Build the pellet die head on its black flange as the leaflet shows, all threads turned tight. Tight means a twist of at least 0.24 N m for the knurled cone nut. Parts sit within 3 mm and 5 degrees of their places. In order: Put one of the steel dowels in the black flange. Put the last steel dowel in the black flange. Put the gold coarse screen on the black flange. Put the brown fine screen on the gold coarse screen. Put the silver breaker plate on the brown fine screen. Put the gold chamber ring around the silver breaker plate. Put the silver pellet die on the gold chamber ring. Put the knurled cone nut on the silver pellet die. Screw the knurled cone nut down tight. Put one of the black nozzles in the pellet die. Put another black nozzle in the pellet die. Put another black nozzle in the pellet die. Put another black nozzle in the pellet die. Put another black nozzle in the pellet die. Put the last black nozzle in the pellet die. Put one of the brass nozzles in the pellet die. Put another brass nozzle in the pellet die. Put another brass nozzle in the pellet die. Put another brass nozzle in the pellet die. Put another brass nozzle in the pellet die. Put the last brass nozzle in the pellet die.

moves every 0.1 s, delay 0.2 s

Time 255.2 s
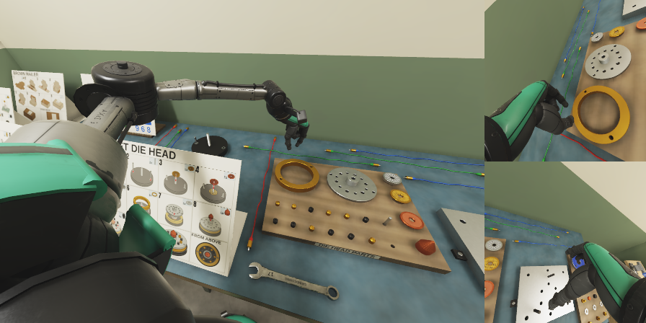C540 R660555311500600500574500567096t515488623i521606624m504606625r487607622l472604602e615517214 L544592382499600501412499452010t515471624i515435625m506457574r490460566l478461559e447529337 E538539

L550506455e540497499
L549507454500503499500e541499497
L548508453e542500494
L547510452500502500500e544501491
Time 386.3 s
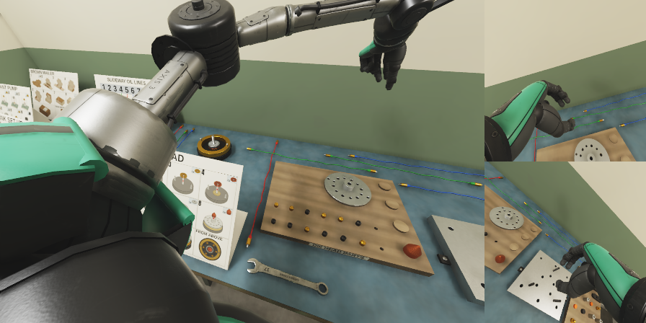C541 R658563287500600500523500597031t515523624i524570625m506570625r490540566l479539560e616549197 L596539377541591504484512402038t515479624i524426625m506426625r490460566l479461560e488511334 E543540

L501544489499501509500
L502552487499501510500e511513499
L502559486499501511500e514513497
L501561485499501511500
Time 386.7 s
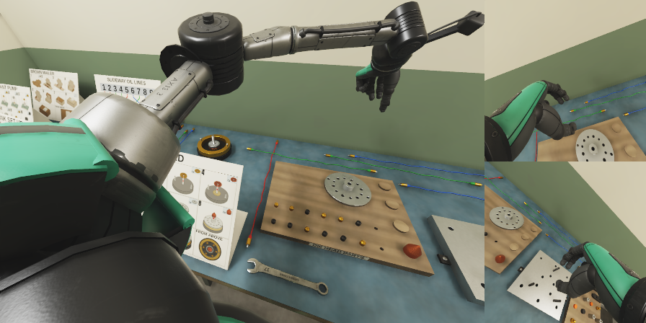C541 R658563287500600500523500597031t515523624i524570625m506570625r490540566l479539560e616549197 L596553374532595502482508402049t515485624i524421625m506421625r490460566l479461560e490515335 E543540

L501562486499501511500
L501562487499500511500
L501562487499500510500e520525492
L501562487500501509500e522524490
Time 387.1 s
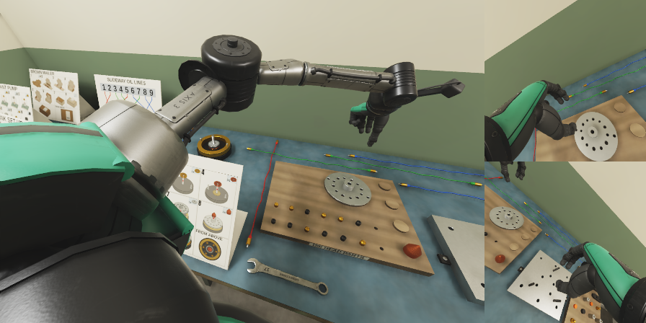C541 R658563287500600500523500597031t515523624i524570625m506570625r490540566l479539560e616549197 L596575369519598501480505402049t515485624i524421625m506421625r490460566l479461560e496522334 E543540

L501560489500501508500e520527489
L501557491500500507500e518529487
L501550493499500505500e516526487
L501540495500500503500
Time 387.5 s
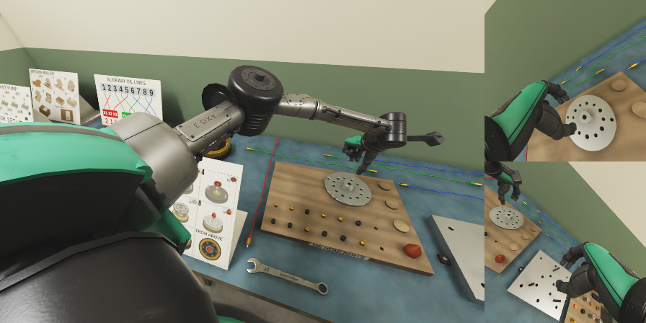C541 R658562287500600500523500597031t515523624i524570625m506570625r490540566l479539560e616549197 L596601364506600500479501402049t515485624i524421625m506421625r490460566l479461560e505533330 E543540

L500529497
L500519498
L499508500500500500500
hold
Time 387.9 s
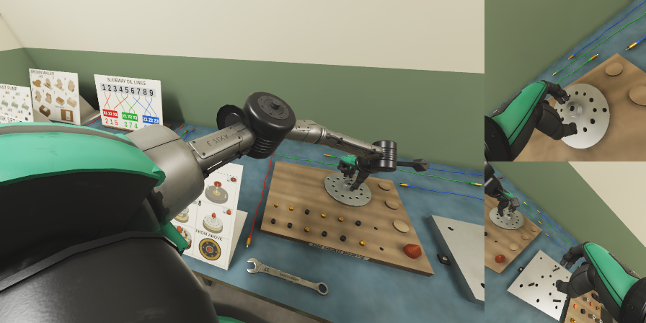C541 R658563287500600500523500597031t515523624i524570625m506570625r490540566l479539560e615549197 L596619362500600499479499402049t515485624i524421625m506421625r490460566l479461560e510542325 E543540

L500500500
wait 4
L500500501
L501500501
hold
